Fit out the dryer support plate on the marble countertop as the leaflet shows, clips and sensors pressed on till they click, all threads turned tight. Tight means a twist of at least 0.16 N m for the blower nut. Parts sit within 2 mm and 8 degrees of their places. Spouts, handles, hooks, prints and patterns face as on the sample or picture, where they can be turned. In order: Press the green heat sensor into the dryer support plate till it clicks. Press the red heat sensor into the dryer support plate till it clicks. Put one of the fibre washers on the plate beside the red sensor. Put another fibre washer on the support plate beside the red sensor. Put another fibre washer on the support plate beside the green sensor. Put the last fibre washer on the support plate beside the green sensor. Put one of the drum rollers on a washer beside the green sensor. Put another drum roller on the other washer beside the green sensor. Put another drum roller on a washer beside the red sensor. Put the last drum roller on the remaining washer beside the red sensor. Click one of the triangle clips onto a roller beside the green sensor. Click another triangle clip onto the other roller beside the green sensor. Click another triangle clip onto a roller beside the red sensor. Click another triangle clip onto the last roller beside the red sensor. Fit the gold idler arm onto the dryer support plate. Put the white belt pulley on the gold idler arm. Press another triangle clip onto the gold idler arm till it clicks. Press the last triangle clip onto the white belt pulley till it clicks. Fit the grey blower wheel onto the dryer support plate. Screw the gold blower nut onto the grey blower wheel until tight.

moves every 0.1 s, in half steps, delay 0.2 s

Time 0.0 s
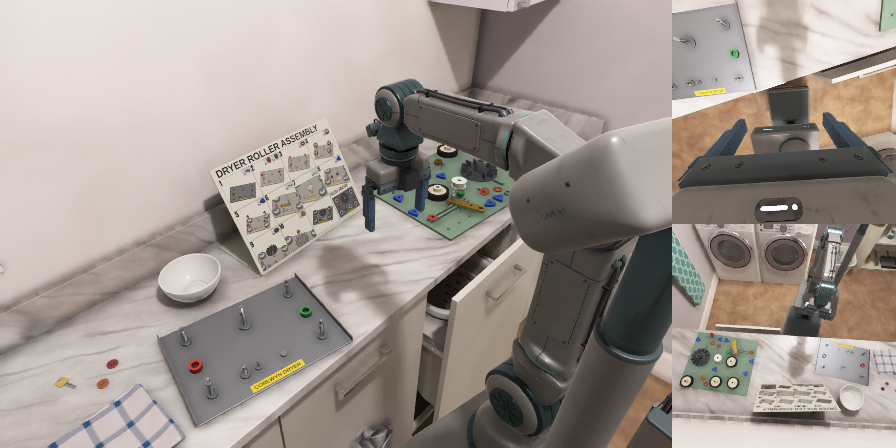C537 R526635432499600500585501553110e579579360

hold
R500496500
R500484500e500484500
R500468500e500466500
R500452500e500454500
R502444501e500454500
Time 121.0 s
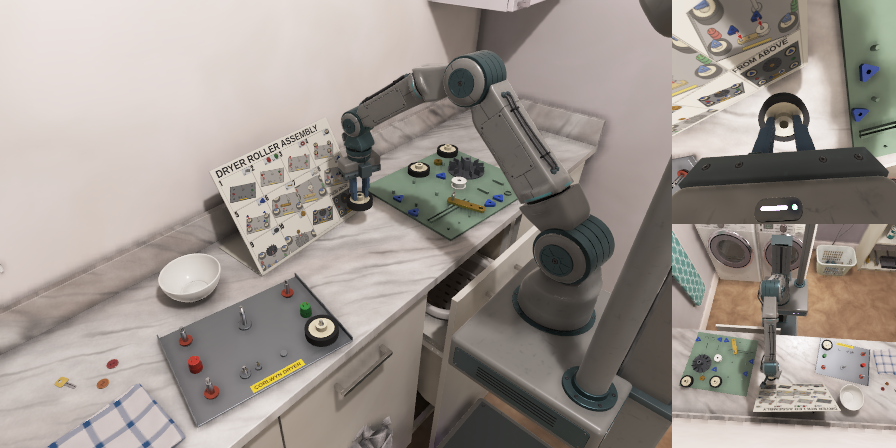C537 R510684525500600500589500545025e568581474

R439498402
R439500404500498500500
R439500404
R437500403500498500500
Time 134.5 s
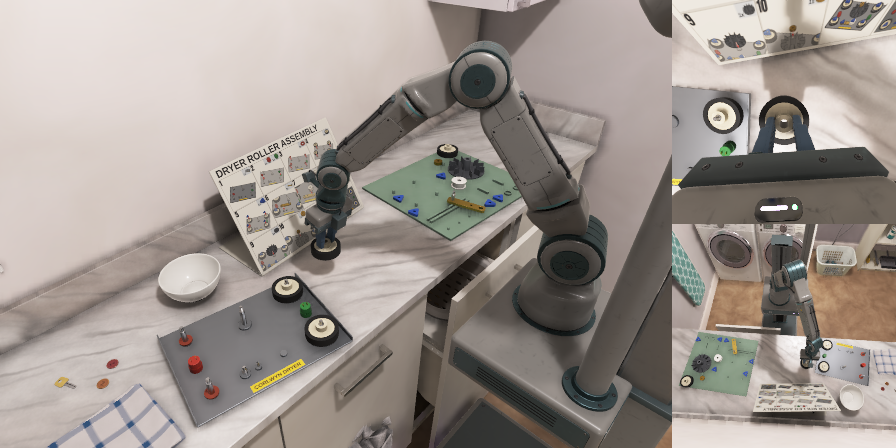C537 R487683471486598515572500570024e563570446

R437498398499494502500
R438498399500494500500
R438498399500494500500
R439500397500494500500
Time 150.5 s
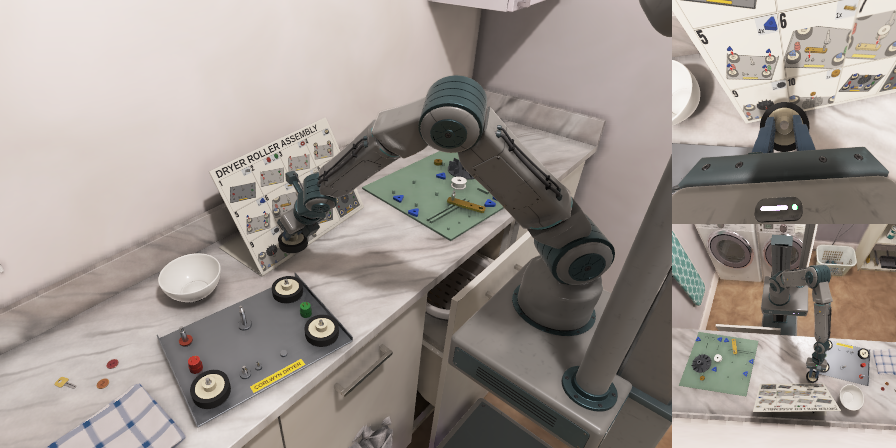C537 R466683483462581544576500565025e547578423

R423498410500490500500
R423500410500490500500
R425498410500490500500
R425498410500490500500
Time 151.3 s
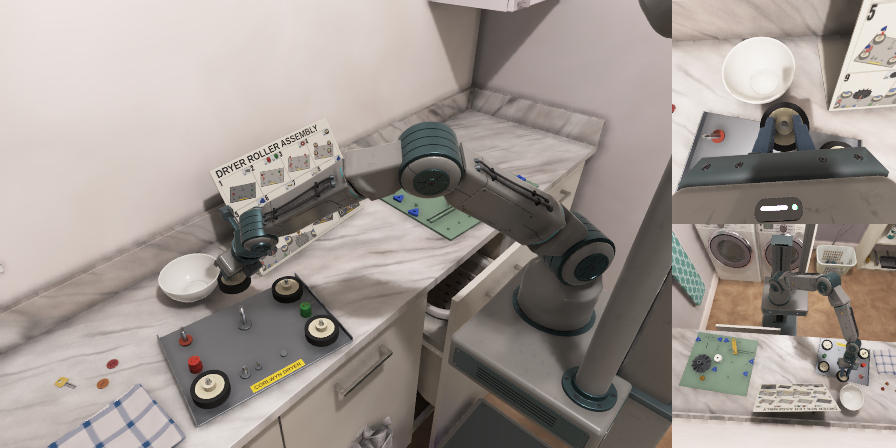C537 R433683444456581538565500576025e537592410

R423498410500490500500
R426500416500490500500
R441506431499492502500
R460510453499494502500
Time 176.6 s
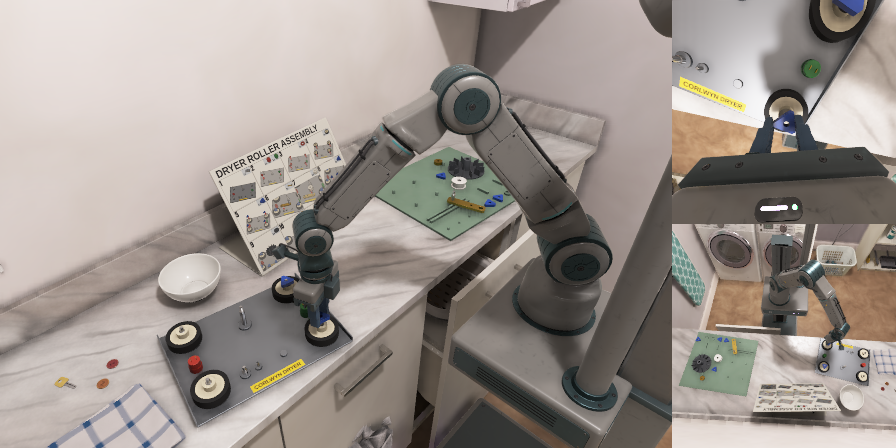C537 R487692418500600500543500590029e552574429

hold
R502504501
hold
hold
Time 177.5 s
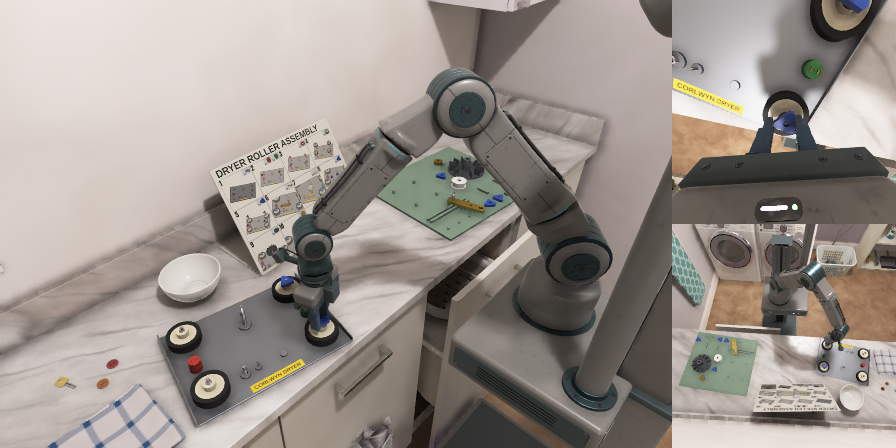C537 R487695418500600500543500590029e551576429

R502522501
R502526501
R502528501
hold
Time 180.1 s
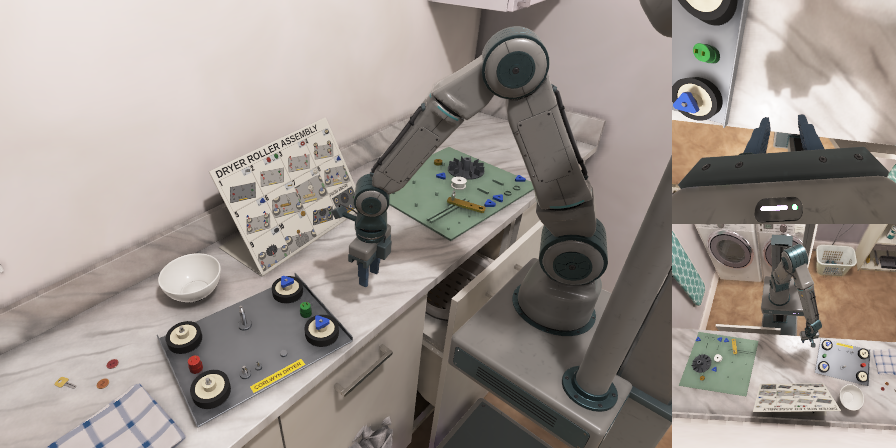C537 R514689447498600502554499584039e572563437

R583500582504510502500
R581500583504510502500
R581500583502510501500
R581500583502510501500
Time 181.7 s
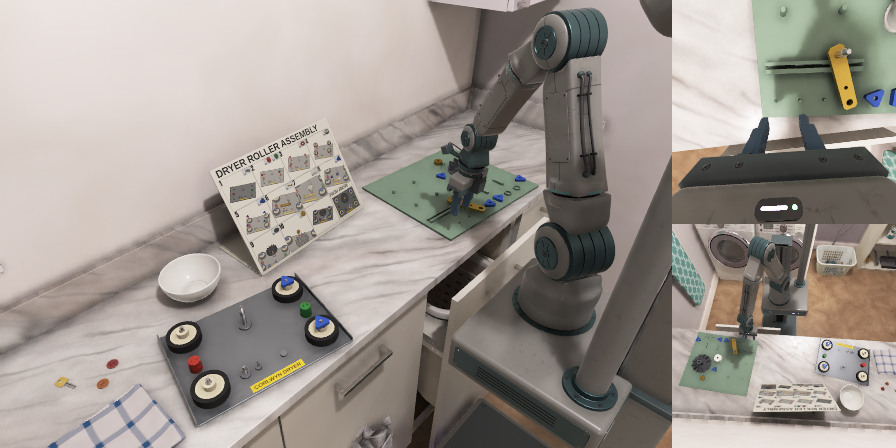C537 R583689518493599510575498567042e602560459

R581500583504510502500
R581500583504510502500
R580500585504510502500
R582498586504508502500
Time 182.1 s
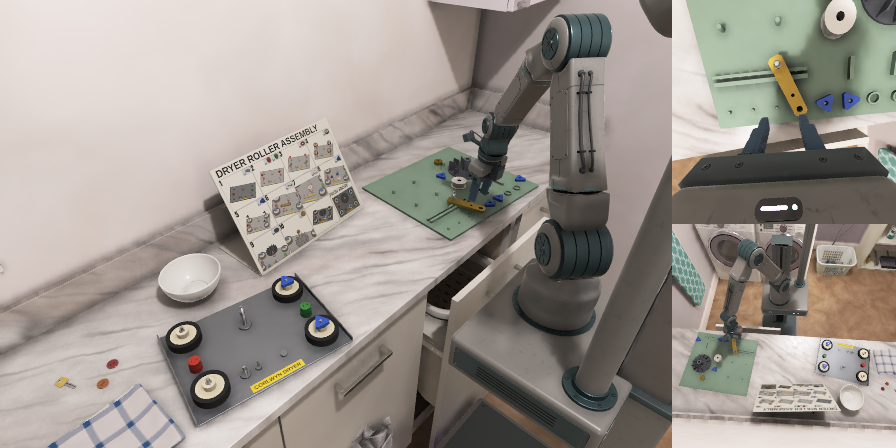C537 R600689535492599512579499561042e610564468

R581498583502508501500
R582500584502510501500
R580500585504510502500
R582500586504510502500
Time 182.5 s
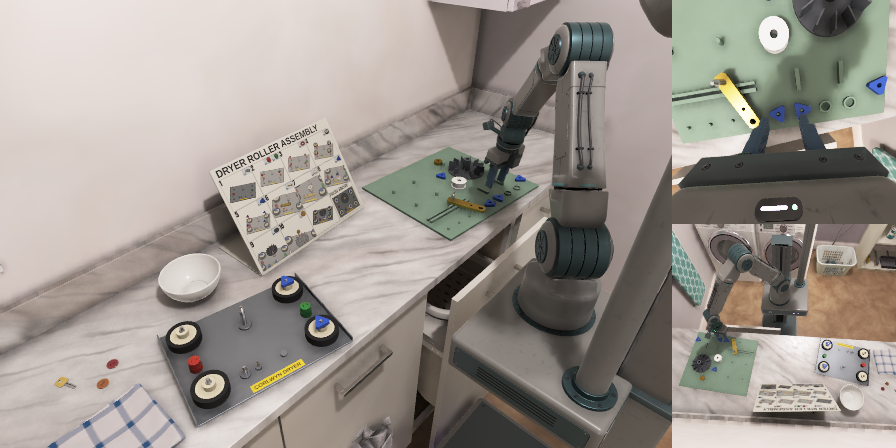C537 R616689552492599514583499556042e617570477

R581500583503510503500
R581502583503510503500
R579510582504510502500
R572520577504508502500
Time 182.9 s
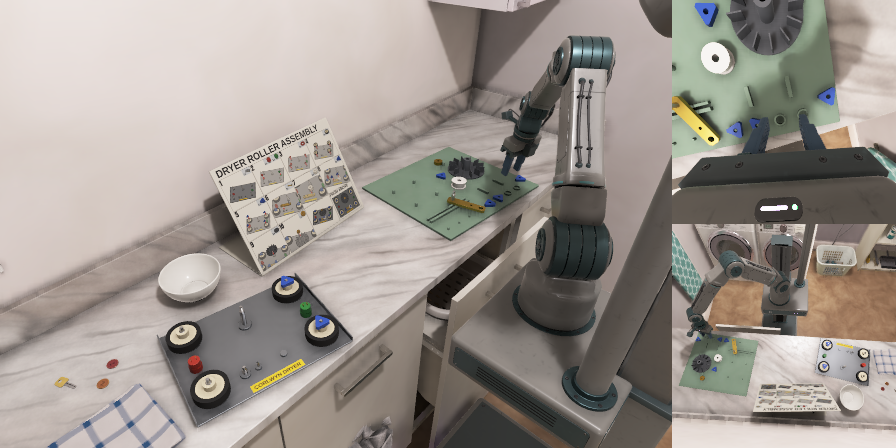C537 R633689569491598516586500550042e625579487

R548536553502506501500
R525544527
R506536507
R502520501
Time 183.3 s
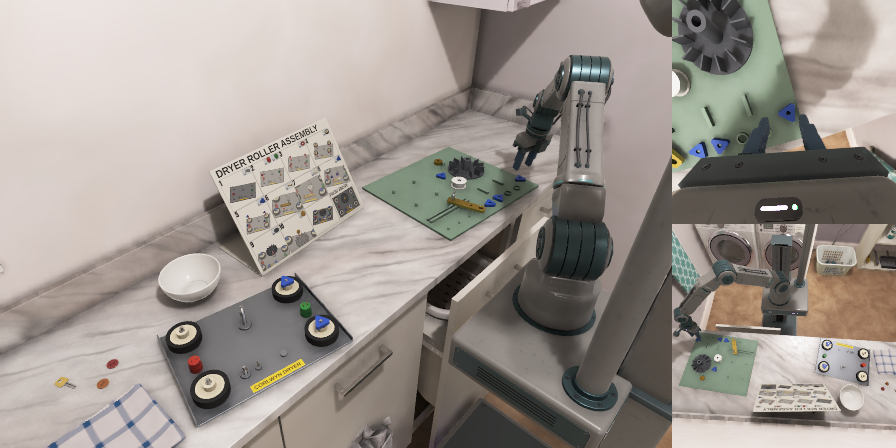C537 R645693582490598518589501546042e633592497

R500510500
hold
R498500499
hold
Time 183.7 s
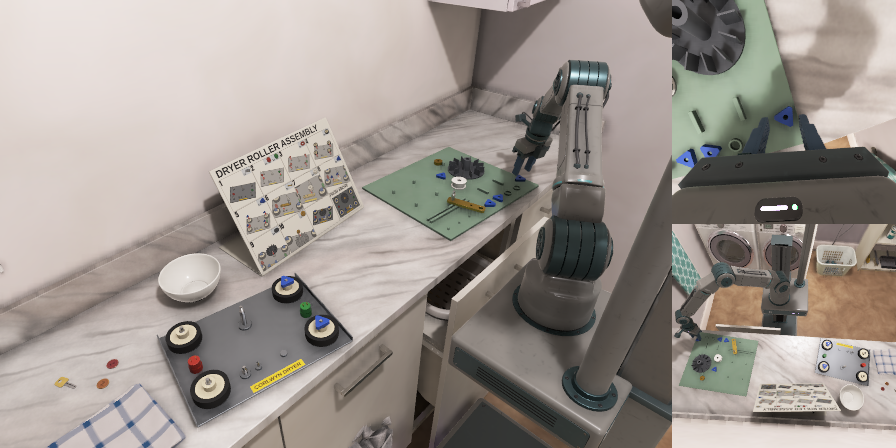C537 R646698583491598518589500546042e634595499

hold
hold
R499510502
R497522501
R497528501500502500500
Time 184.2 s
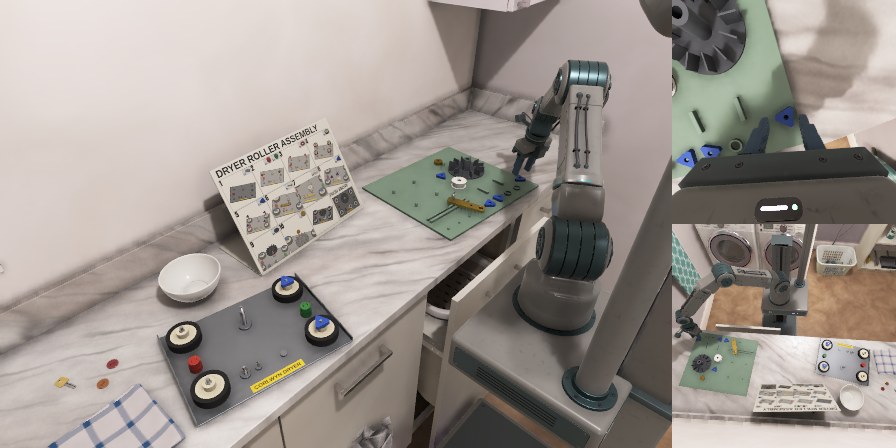C537 R646698583491598518589500546042e634595499

R499526502
R500518500
R500510500
R500504500
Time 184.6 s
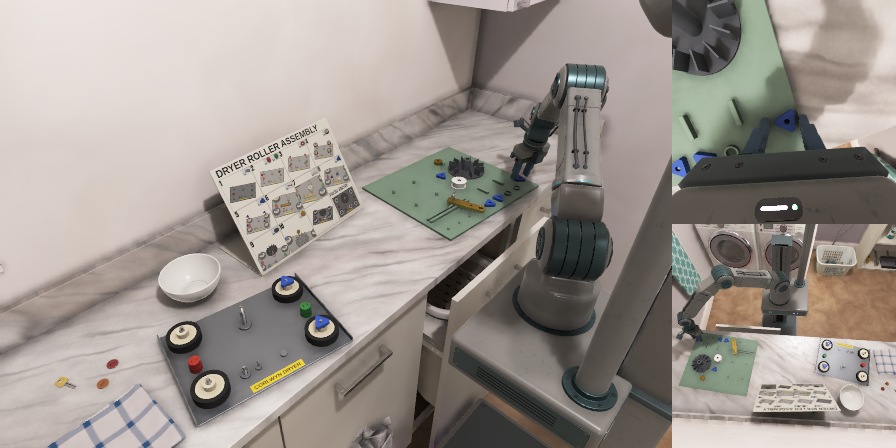C537 R646703583491598518589500545042e634597500

R500502500
R500500500500500500460
R500500500500500500460
R500500500500500500463
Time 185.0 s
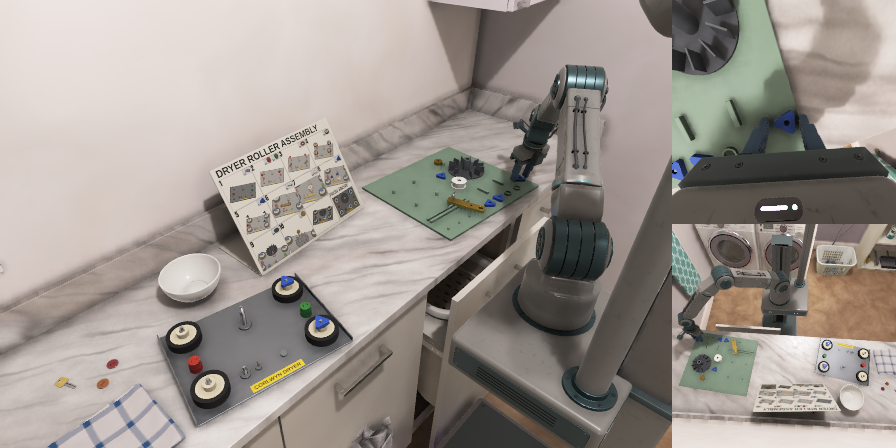C537 R646705583491598518589500545042e634598501

hold
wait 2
R500476500
R497450497
R486424487500498500500
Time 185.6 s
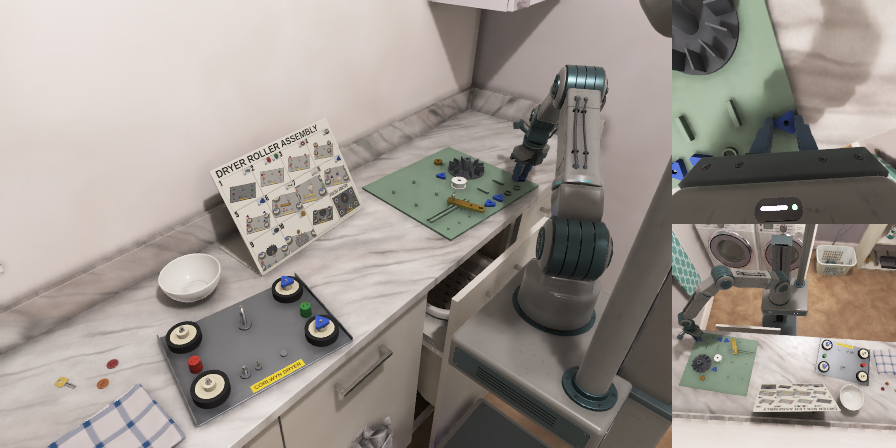C537 R646705583491598518589500545030e634598501

R471418471
R446440449500496500500
R425472428500492500500
R412496418500492500500
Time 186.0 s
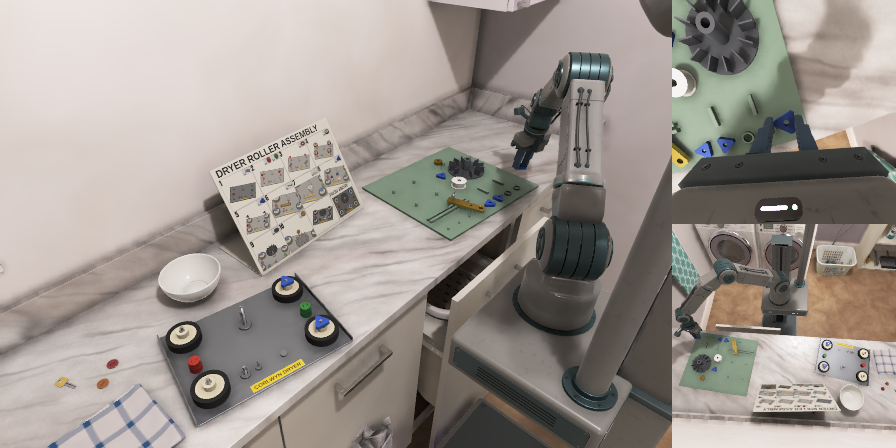C537 R642690580491598518589500546030e632590495

R410500417500492500500
R411500415500492500500
R413500416499492502500
R415500417497492501500
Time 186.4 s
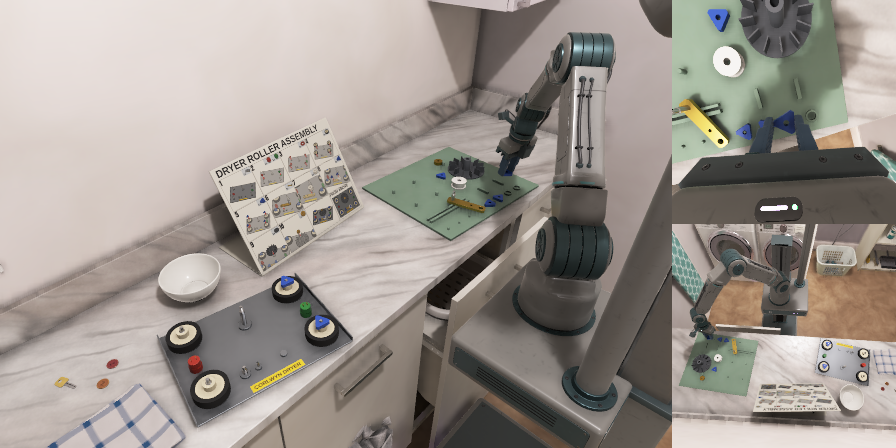C537 R624688564490598518586499551030e624577485

R414500419497492501500
R412500418500492500500
R413500416500492500500
R413500416500492500500
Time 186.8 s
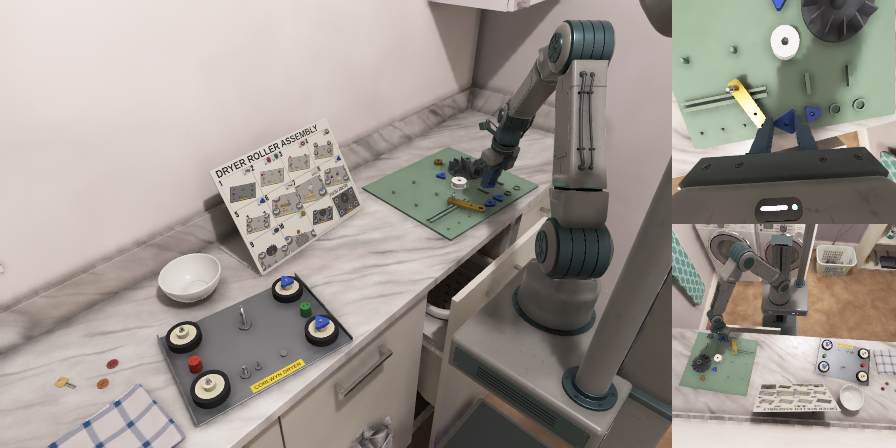C537 R609688549489598517584500555030e617569475

R412500418500492500500
R412500418500492500500
R414500419497492501500
R414500419497492501500
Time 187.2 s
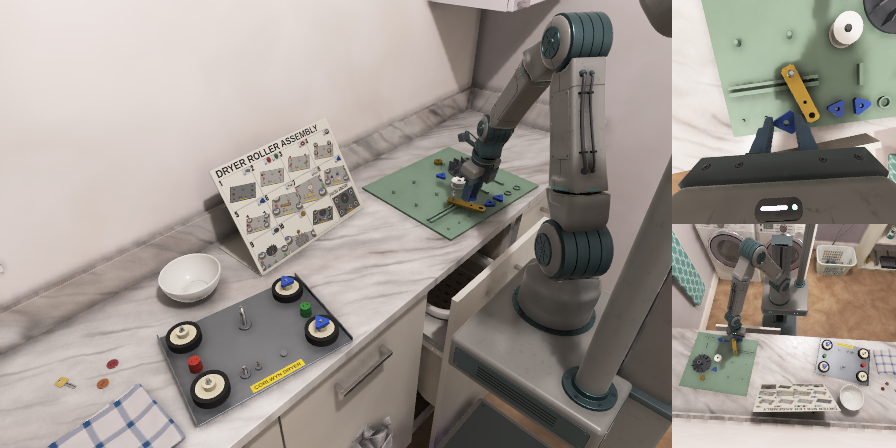C537 R589688530488598517580499560030e609563466

R414500419499492502500
R412500418500492500500
R413500416500492500500
R414500419500492500500
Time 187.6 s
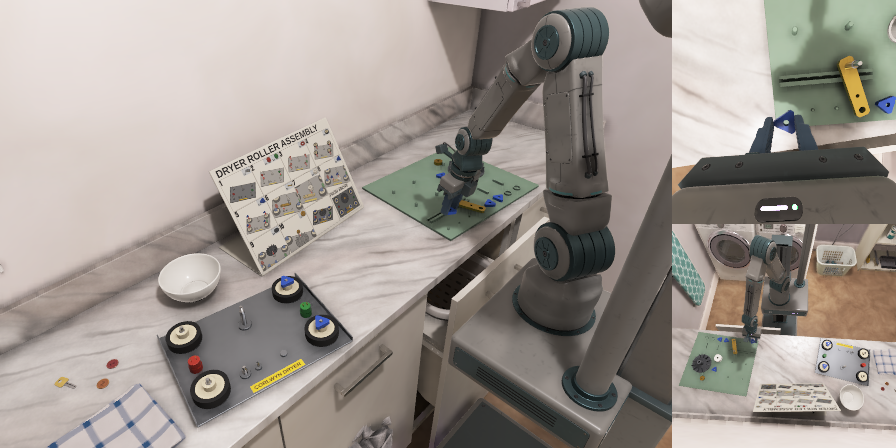C537 R571688513487598516577500564030e602560457

R414500419499492502500
R414500419499492502500
R412500418500492500500
R412500418500492500500
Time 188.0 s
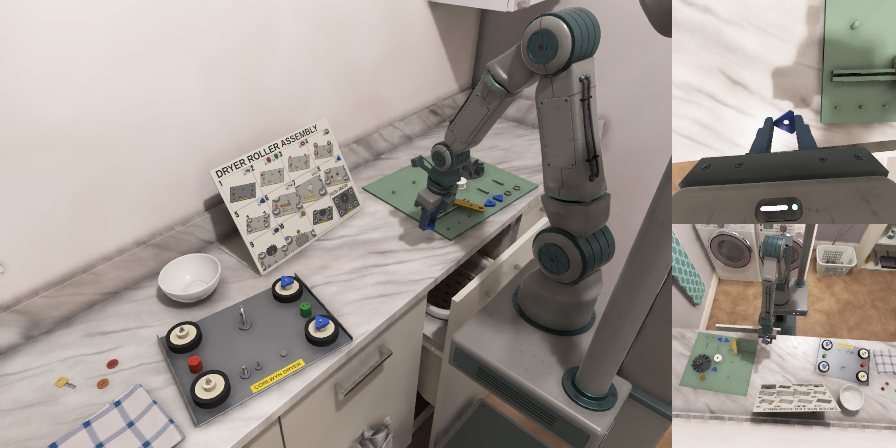C537 R555688498486598515574500568030e594558449

R412500418500494500500
R414500419499494502500
R414500419499492502500
R414500419500492500500
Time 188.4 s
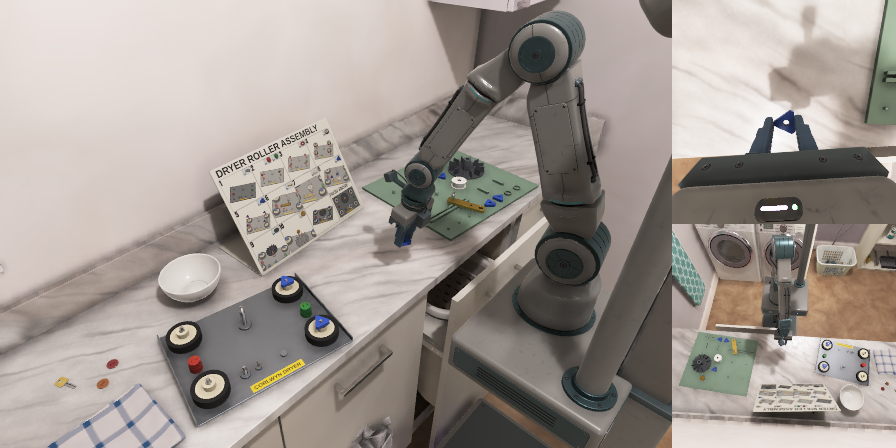C537 R535688479486598515570499572030e586558442

R412500418500492500500
R411500420500492500500
R412500418499492502500
R412500418499492502500
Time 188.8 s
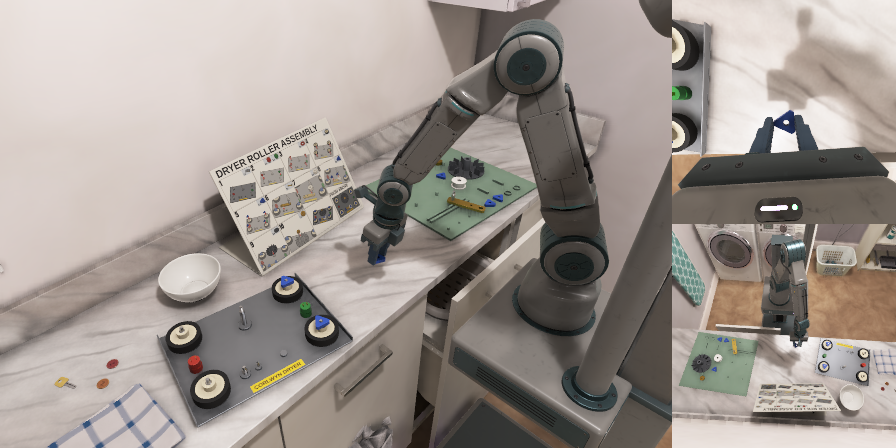C537 R518688462485598514566499575030e578560435

R412500418500492500500
R414500419500492500500
R412500418499492502500
R412498418499492502500
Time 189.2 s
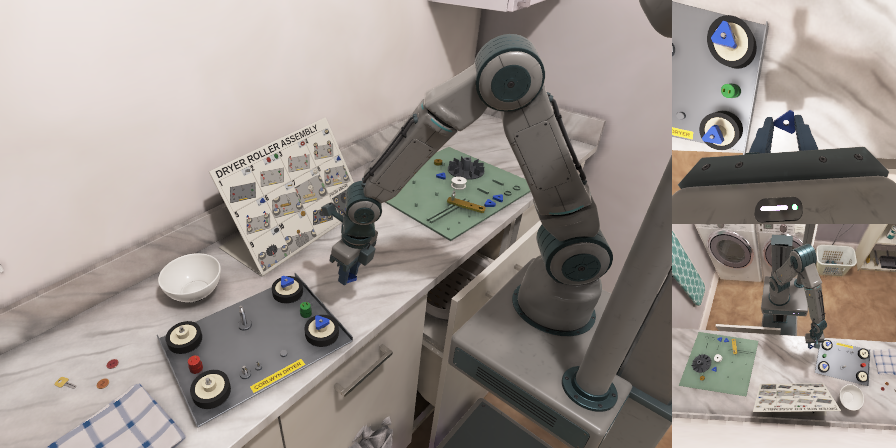C537 R500688445484598513561499579030e568564429

R411498420500492500500
R414500419500492500500
R412500418499492502500
R412500418499492502500
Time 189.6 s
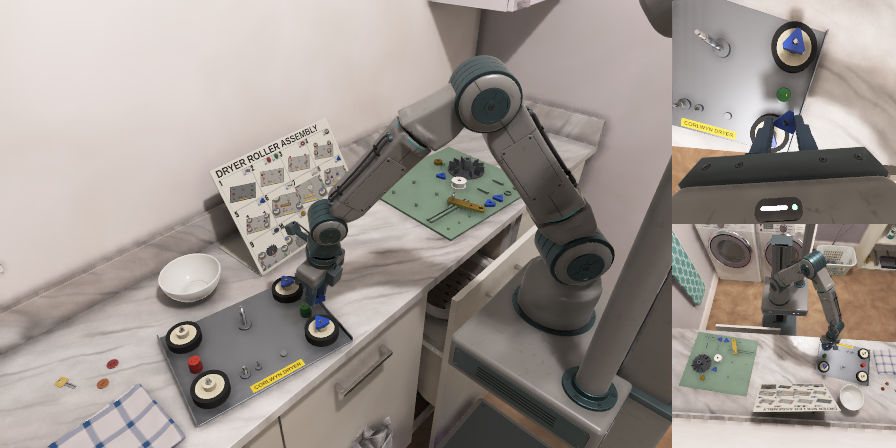C537 R482688429484598512557499582030e558570422

R412500418500492500500
R412500418500492500500
R412500418499492502500
R412500418499492502500
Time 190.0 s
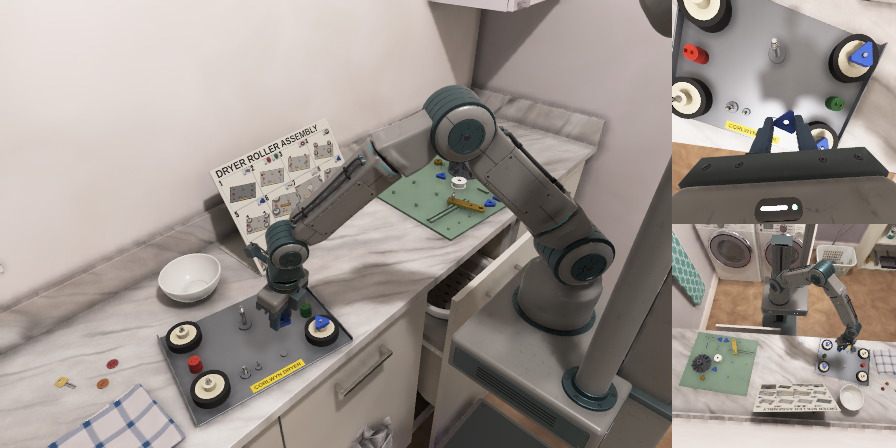C537 R464689412484598511552499585030e547579415

R412500418499492502500
R412500418501492503500
R416500420501492503500
R431504435
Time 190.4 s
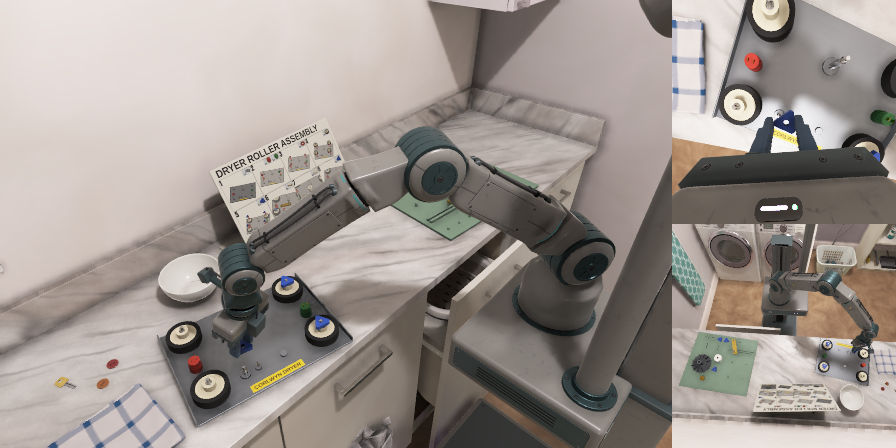C537 R449689397483598510548500588030e536592408

R451510453499496502500
R473514477
R491512491
R498506499
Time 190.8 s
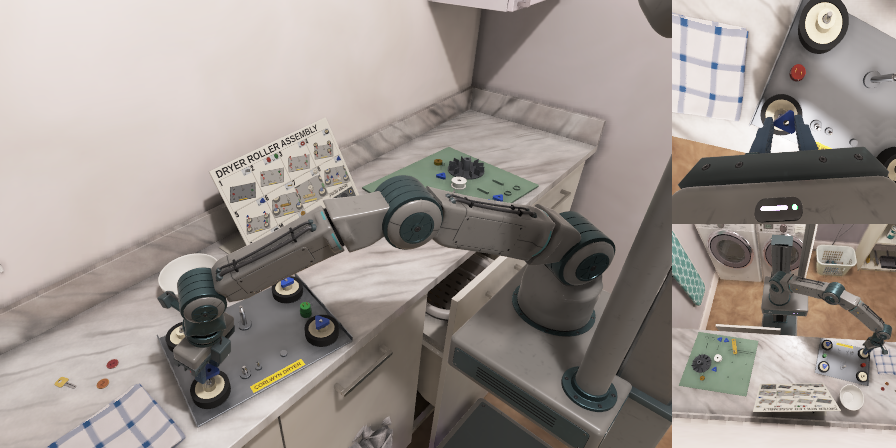C537 R434690383482598509544500590030e528610401

R500502500
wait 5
R500500500500498500500
R498502499
R497508501500498500500
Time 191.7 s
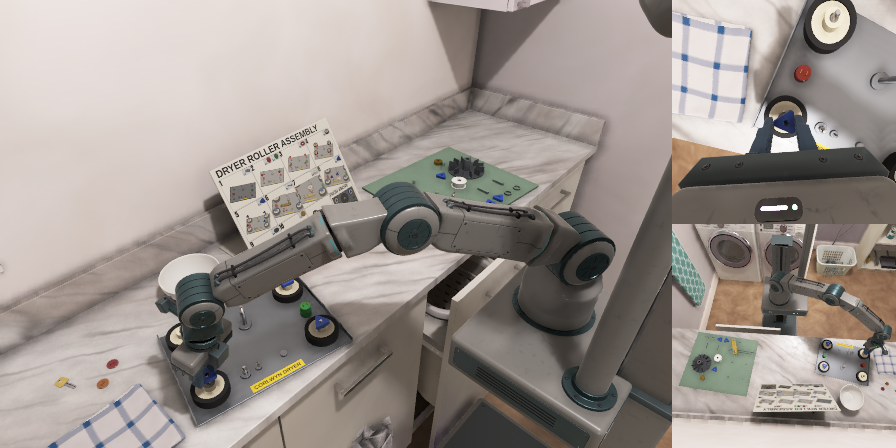C537 R433692382481598509544500590030e527613400

R499512502
hold
R499508502
hold
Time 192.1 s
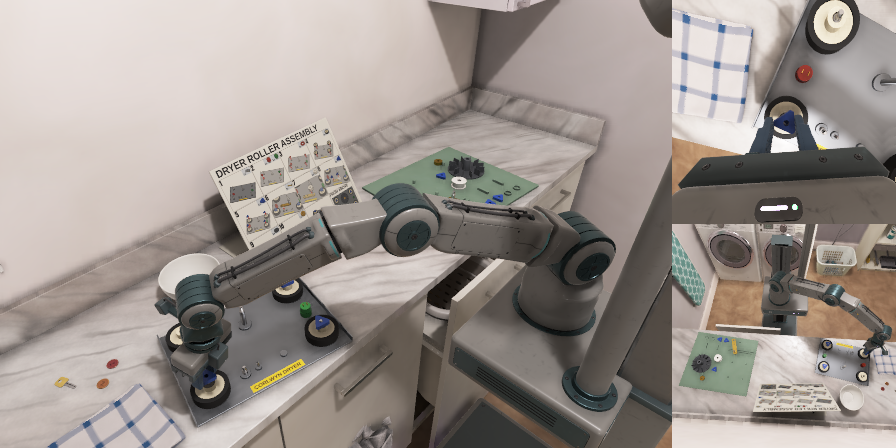C537 R433693382481598509543500590030e526613400

hold
R499504502
R499510502
R499518502
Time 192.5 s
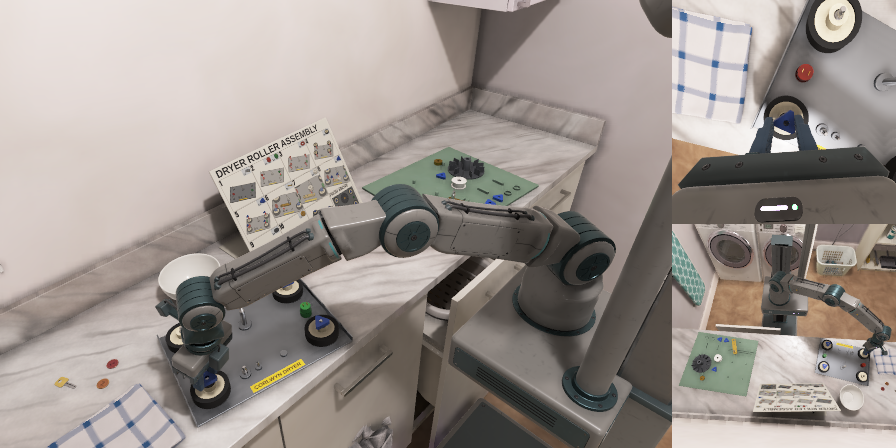C537 R433694382481598509543500590030e526614400

R499522502
R499528502
R499536502
R500540500
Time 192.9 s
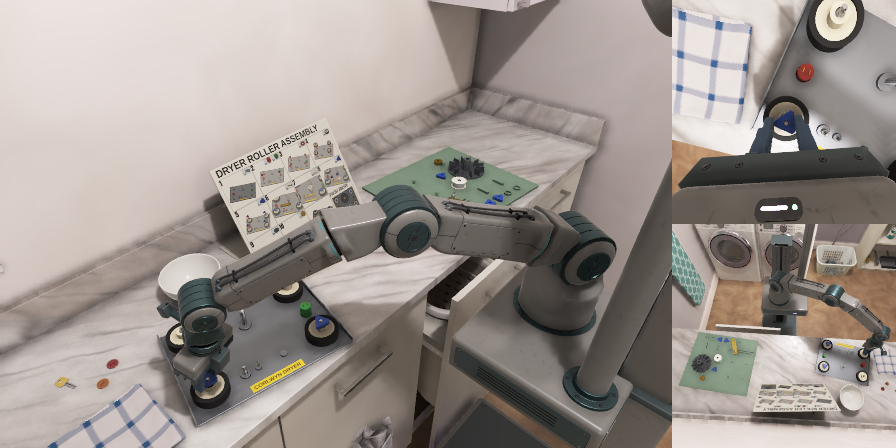C537 R433695382481598509543500590030e526614400

R500544500
hold
R499544502
hold
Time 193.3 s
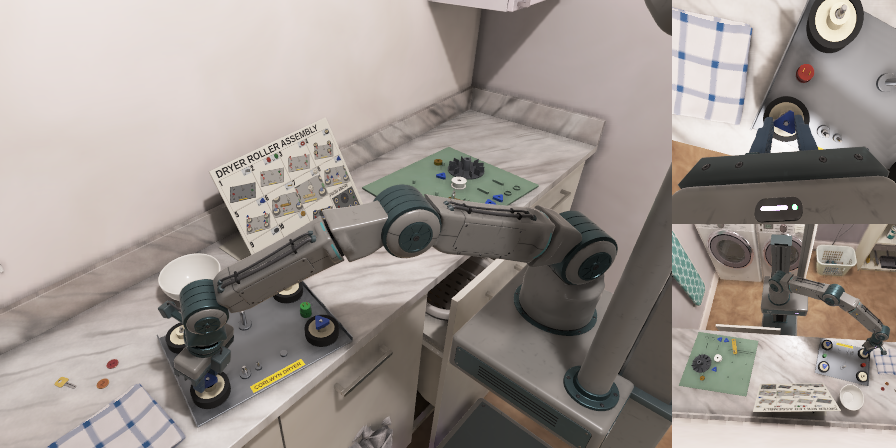C537 R433695382479597509543501590030e526614400

hold
R499528502
R499514502
R499504502
R499496502
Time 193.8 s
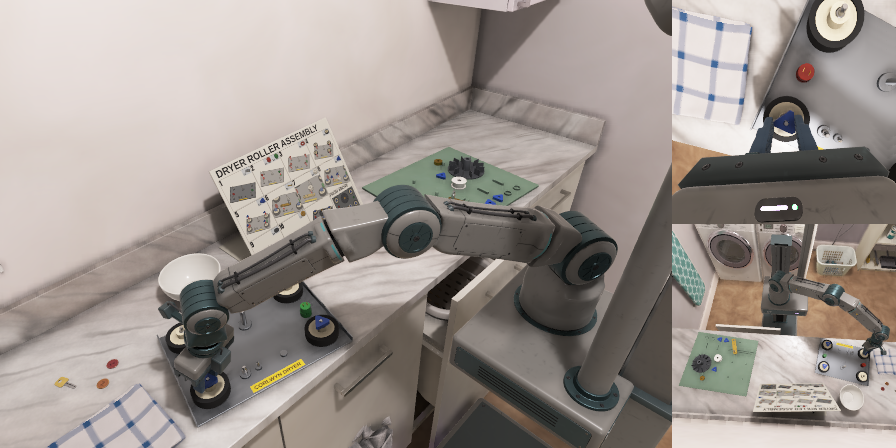C537 R433695382480597509543501590030e526614400

hold
hold
R499498502502500501510
R501496503
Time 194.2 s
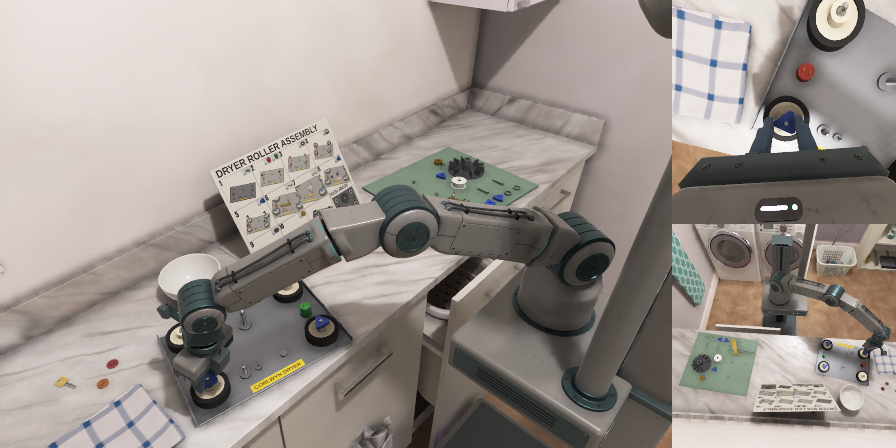C537 R433695382481598509543500590030e526614400

R504480506
R514464513
R541466536500504500500
R568482562502508501500
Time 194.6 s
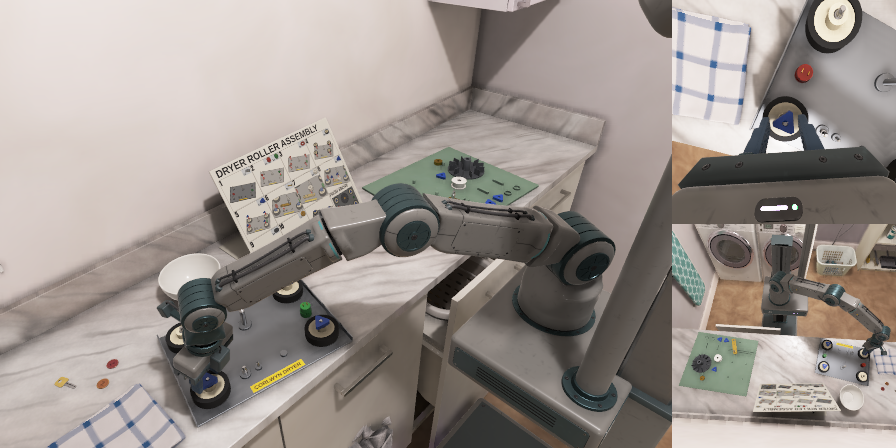C537 R433694383481598509543500590040e527613400

R585494579503508503500
R588498582503508503500
R588500582502508501500
R588500582502510501500
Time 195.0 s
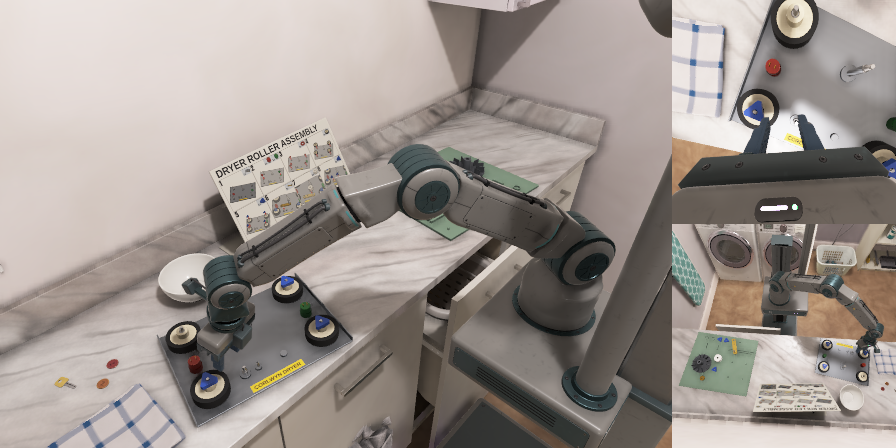C537 R444689393480597511547499589040e535595405

R588500582504510502500
R590500581504508502500
R589502578504508502500
R587502579502508501500
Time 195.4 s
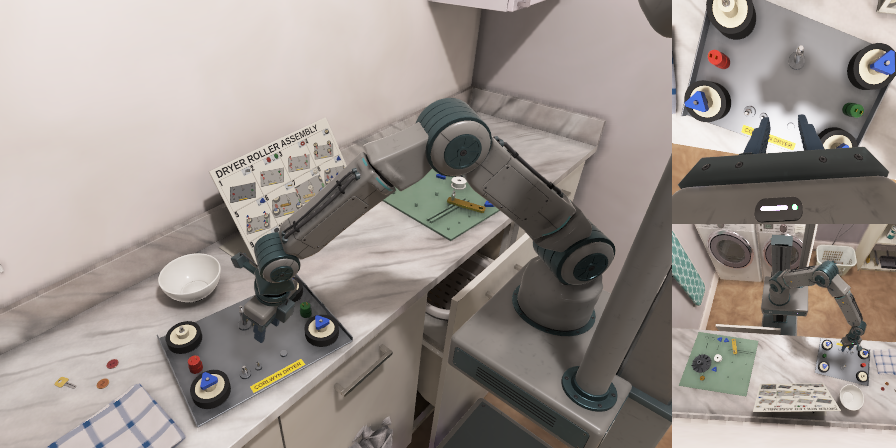C537 R462689410478597514552499585040e546580411

R587500579502510501500
R588500582504510502500
R589500580504510502500
R587500579504508502503
